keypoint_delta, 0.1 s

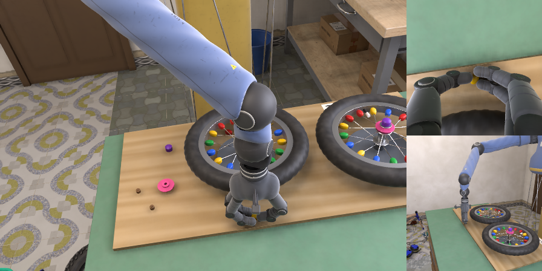R 45 769 524, 0 100 0, -99 0 12, 4, tips 0 -15 159, 15 8 159, -15 16 161. Camera 789, -8 67 74, 99 11 0

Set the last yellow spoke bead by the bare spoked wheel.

R500494499496499502505499500t500505497i500500500m500494497
